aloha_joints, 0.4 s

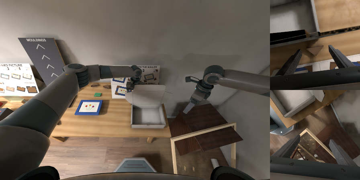R joints 84 68 -94 126 82 -83 9, 470 -356 181, 0 0 -100, 77 -64 0, 101. L joints 79 10 -101 76 92 -80 -118, 598 -1 70, -19 1 -98, 6 100 0, 93. Torso joints 849. Base. Head 0 48. Camera 135 -2 712, 67 0 -75, 0 -100 0
[1.381, 0.180, -1.761, 1.320, 1.613, -1.395, -2.066, 0.73, 1.467, 1.179, -1.637, 2.194, 1.439, -1.457, 0.149, 0.79, 0.849, 0.000, 0.000, 0.000, 0.001, 0.839]

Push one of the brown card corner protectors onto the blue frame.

[1.325, 0.154, -1.788, 1.250, 1.584, -1.347, -2.093, 0.73, 1.466, 1.179, -1.637, 2.194, 1.438, -1.456, 0.150, 0.79, 0.850, 0.000, 0.000, 0.000, 0.000, 0.838]
